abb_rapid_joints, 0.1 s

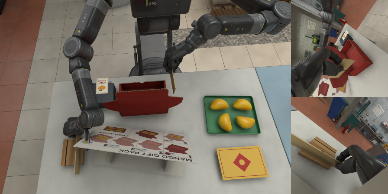R joints 66 31 -64 50 25 -97 105, 593 -443 56, 0 -11 -99, -2 -99 11, 0, tips 15 40 124, 24 52 126, 6 53 125, -10 40 63, -21 39 56. L joints 81 44 -78 129 69 -52 -11, 380 16 216, 42 -11 -90, 5 99 -10, 0, tips 15 -41 124, 24 -54 126, 6 -54 125, -10 -43 56, -22 -42 51. Torso joints 310. Base. Camera 799 -111 894, -40 0 -92, 8 100 -3
T_ROB_R: MoveAbsJ [66.4,31.4,-64.4,50.3,24.7,-97.2,105.1], vmax, fine, tool0;
T_ROB_R: g_MoveTo 0.0;
T_ROB_R: Set_thumb [15.0,39.6,124.0];
T_ROB_R: Set_index [24.0,52.3,126.0];
T_ROB_R: Set_middle [5.9,53.3,124.7];
T_ROB_R: Set_ring [-9.7,40.0,62.8];
T_ROB_R: Set_little [-20.9,39.2,56.3];
T_ROB_L: MoveAbsJ [80.8,44.1,-78.3,129.1,69.3,-52.1,-11.4], vmax, fine, tool0;
T_ROB_L: g_MoveTo 0.0;
T_ROB_L: Set_thumb [15.4,-40.7,124.4];
T_ROB_L: Set_index [23.8,-54.1,125.9];
T_ROB_L: Set_middle [6.2,-53.9,125.3];
T_ROB_L: Set_ring [-10.3,-42.8,55.8];
T_ROB_L: Set_little [-22.2,-42.3,50.8];
Set_torso [310.0];
Set_base [0.0,0.0,0.0];

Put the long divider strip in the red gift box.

T_ROB_R: MoveAbsJ [67.6,34.1,-65.5,54.3,27.1,-98.5,104.7], vmax, fine, tool0;
T_ROB_R: g_MoveTo 0.1;
T_ROB_R: Set_thumb [16.2,53.4,118.6];
T_ROB_R: Set_index [22.0,43.4,122.8];
T_ROB_R: Set_middle [5.9,48.6,121.7];
T_ROB_R: Set_ring [-9.8,40.0,60.6];
T_ROB_R: Set_little [-20.5,39.9,54.8];
T_ROB_L: MoveAbsJ [80.6,44.1,-78.4,129.1,69.1,-52.0,-11.4], vmax, fine, tool0;
T_ROB_L: Set_thumb [17.3,-54.9,119.2];
T_ROB_L: Set_index [22.2,-47.3,123.5];
T_ROB_L: Set_middle [5.7,-47.9,122.6];
T_ROB_L: Set_ring [-10.7,-42.3,55.7];
T_ROB_L: Set_little [-21.8,-42.3,50.7];
Set_torso [311.1];
Set_base [0.0,0.1,0.0];
